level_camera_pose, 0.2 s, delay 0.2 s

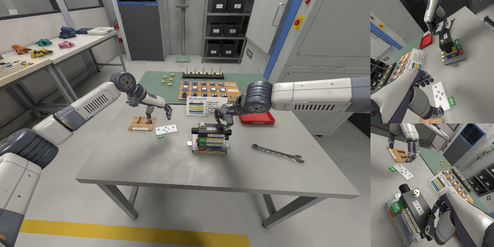R 153 409 427, 0 100 0, -40 0 92, 5, tips 18 32 107, 18 60 108, 6 44 66, -10 40 59, -21 40 54. L -119 422 485, 0 100 0, -93 0 -37, 70, tips 15 -4 125, 21 -90 126, 4 -90 125, -12 -90 122, -27 -91 109. Base. Head -2 43. Camera 533, 0 68 73, 100 0 0
R538602357500600500460500592005t500500500i500500500m500500500r500500500l500500500 L470606371500600500407500463070t500500500i500500500m500500500r500500500l500500500 B500500500 E500500

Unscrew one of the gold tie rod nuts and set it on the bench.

R538603357500600500418500557001t499502498i501496498r500502500 Ll500499500
